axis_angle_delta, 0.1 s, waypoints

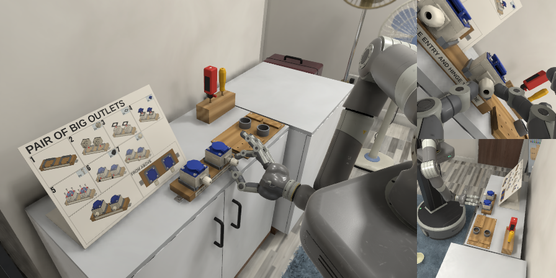R 564 65 53, 87 49 0, 30 -53 79, 20, tips 0 -23 175, 30 95 176, 0 20 178, -30 95 176. Base. Camera -88 411 674, 76 -29 -58, -36 -93 -1

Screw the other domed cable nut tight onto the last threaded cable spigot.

position: 0.7 0.4 -0.1; rotation: 0.70 0.71 0.00 1.1; gripper: 0.6; thumb: 0.0 0.7 -0.3; middle: 0.0 -1.1 -0.4; ring: 0.0 0.0 0.0
base: 0.0 0.0 0.0
